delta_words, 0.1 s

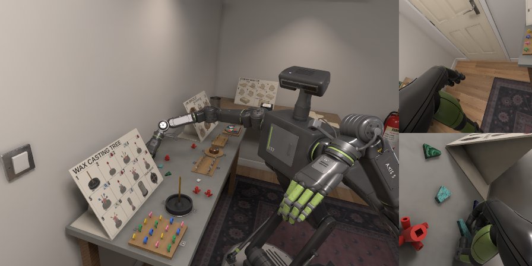R -241 736 1226, -25 97 6, -28 -1 -96, 11, tips 17 28 106, 17 65 108, 6 43 74, -10 40 66, -22 39 59. L 271 376 461, -1 100 -1, 89 1 45, 96, tips 15 12 123, 21 -106 124, 4 -106 125, -13 -107 122, -28 -104 102. Base. Camera 736, 3 40 92, 100 -7 0

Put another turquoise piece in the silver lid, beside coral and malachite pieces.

R right 0 close 3t500501500i500495500m500500500r500500500l501500499 L right 0 tipaway 0
